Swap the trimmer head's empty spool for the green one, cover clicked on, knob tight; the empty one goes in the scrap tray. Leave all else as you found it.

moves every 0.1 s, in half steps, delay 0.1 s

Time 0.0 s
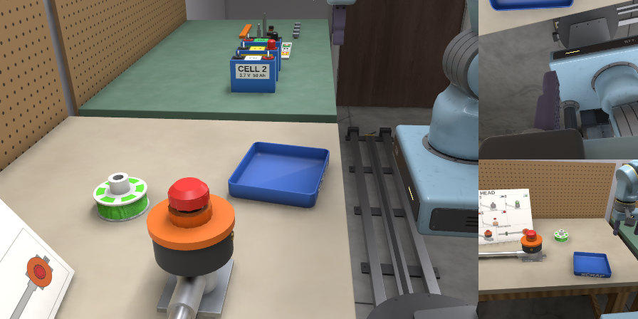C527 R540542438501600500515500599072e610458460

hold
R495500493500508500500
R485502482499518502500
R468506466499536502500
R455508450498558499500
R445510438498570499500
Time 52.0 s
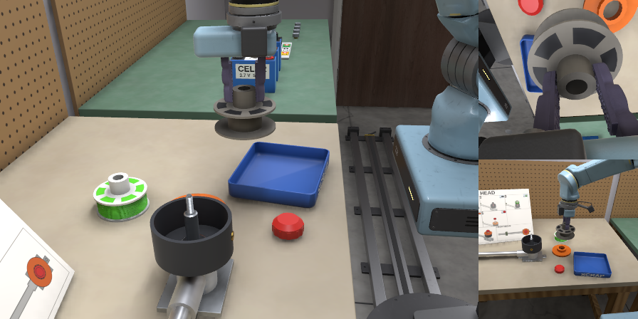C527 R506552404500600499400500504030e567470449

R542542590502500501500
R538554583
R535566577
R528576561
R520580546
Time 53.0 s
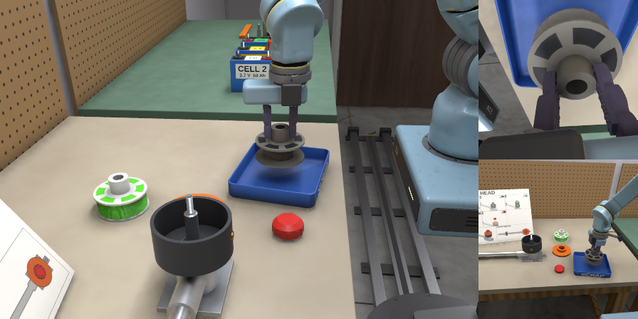C527 R520581434500600500400500503030e568468459

hold
R507500488
R515502474
R516510472
R512522479
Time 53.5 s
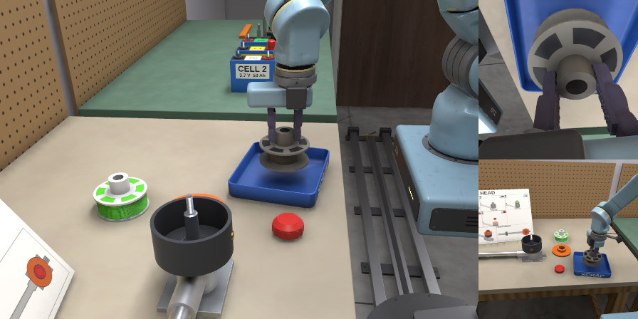C527 R522581430500600500400500503030e569468457

R506534490
R502540497
R500534500
R500522500
R500510500
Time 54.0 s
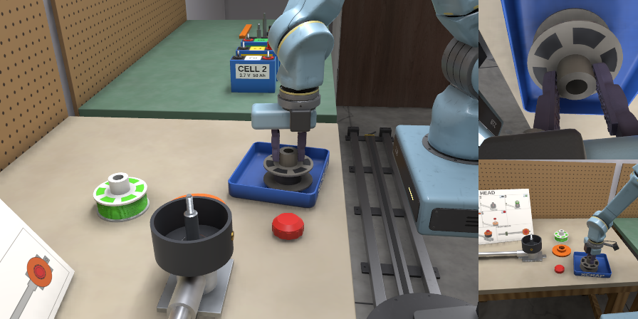C527 R523590428500600500400500503030e563472454

R500504500500500500520
hold
R498504499
hold
R500500500
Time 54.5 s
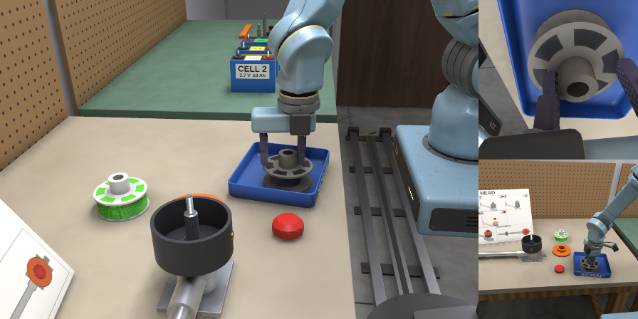C527 R523591428500600500400500503050e562472454

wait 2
R504484500
R507466499
R504454500
R494454499
R467460493
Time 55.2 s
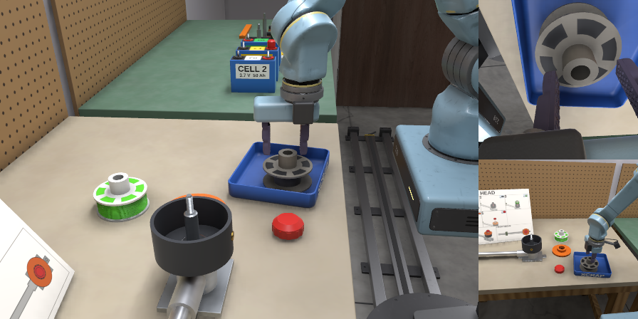C527 R524585428500600500400500503050e567469455

R442470486
R418484482
R402492480
R394498477
R394504477
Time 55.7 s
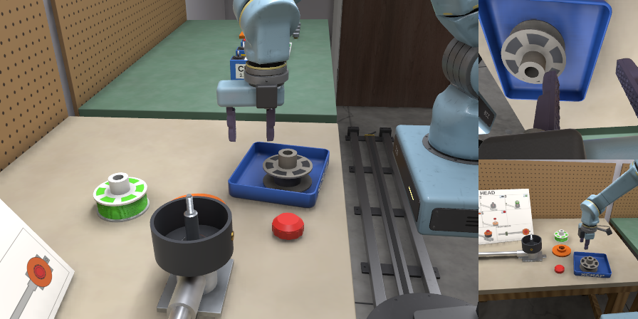C527 R507578424500600500400500503050e560473455

R394506477
R396508477
R396510477
R395512478
R397514479
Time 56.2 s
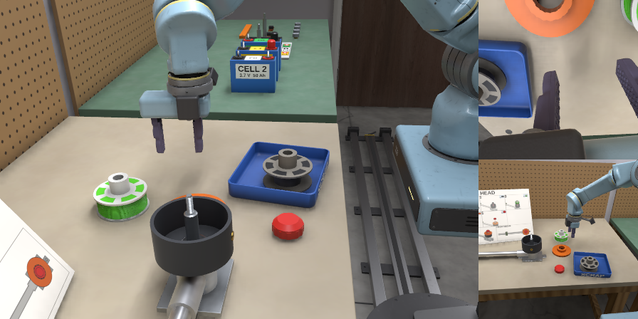C527 R478579418501600500400501503050e541489450

R406512480
R431510484
R456508489
R477502496499500502500
hold
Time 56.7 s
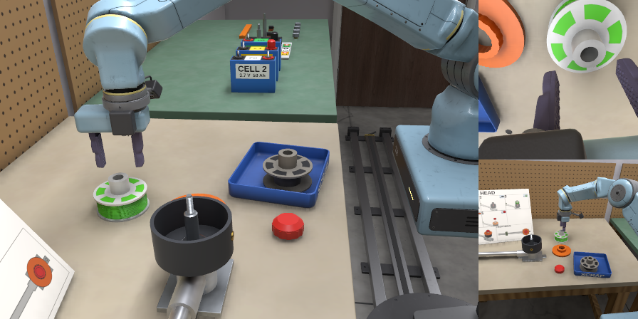C527 R456582413501600500400500503050e528508444

hold
hold
R497510498
R494518499
R497530498
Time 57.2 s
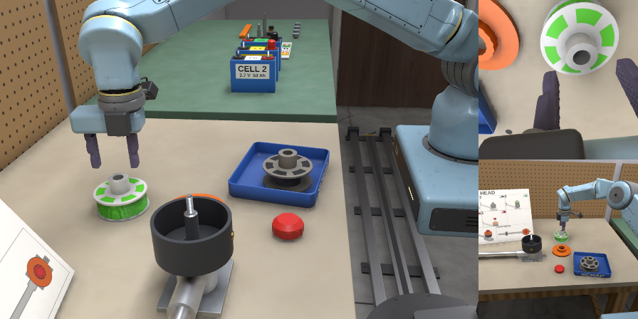C527 R455583413500600500400500503050e527510444

R498534499
R500532500
R498524499
R496514500
R493506501
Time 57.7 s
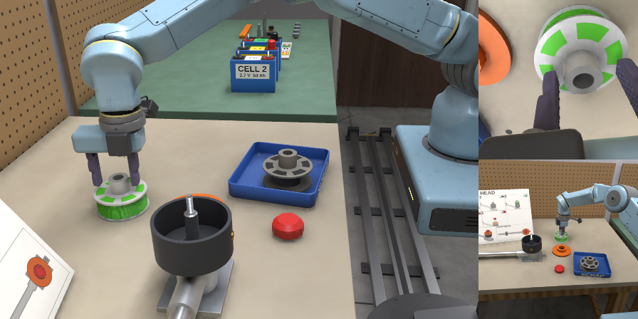C527 R454591412500600500400500503050e525513444

R495504502
hold
hold
R500498500500500500460
R500498500500500500460
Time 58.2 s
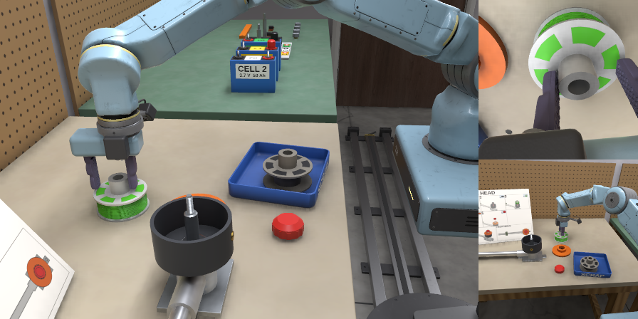C527 R453592412500600500400500503050e524515443

R500500500500500500460
R500500500500500500462
hold
hold
hold
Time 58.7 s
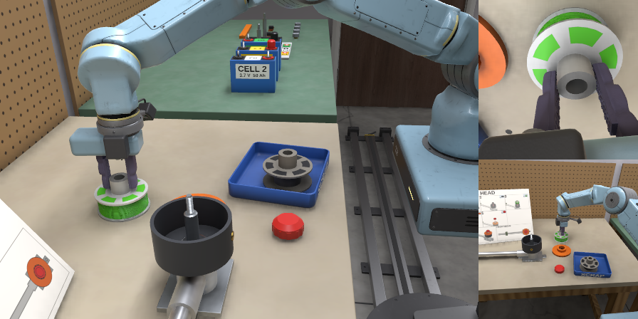C527 R453592412500600500400500503030e524515443

hold
R500484500
R500464500
R501434498
R502412497
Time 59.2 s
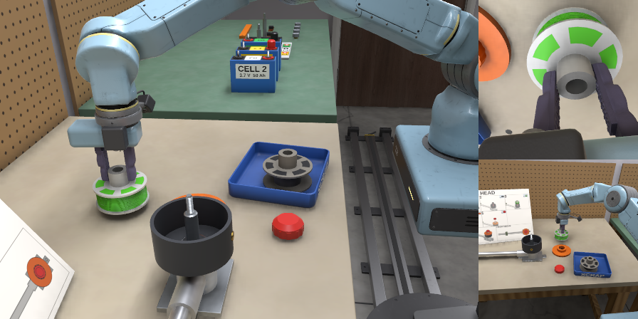C527 R453586412500600500400500503030e525513444

R507396492
R510394487
R514396483
R517400477
R521402470
